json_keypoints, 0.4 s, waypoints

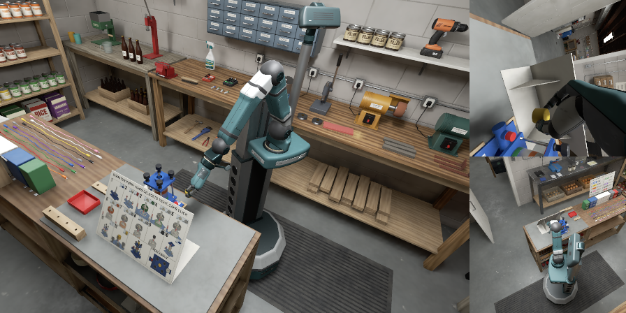R 143 -523 220, -36 -36 -86, 70 -71 0, 11, tips 15 29 124, 16 67 125, 7 44 63. Base. Camera 852 -799 1008, -65 45 -61, 50 86 9
{"arm": {"points": [186.3, -479.5, 323.5, 131.7, -511.8, 220.4, 153.7, -534.2, 220.5], "thumb": [15.1, 29.1, 123.8], "index": [16.0, 66.6, 124.9], "middle": [6.7, 44.4, 62.9]}, "base": [0.0, 0.0, 0.000]}

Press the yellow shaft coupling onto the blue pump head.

{"arm": {"points": [90.4, -547.6, 377.7, 34.0, -573.5, 274.5, 45.0, -590.1, 274.5], "thumb": [17.3, 53.6, 115.1], "index": [19.2, 42.5, 115.8]}}
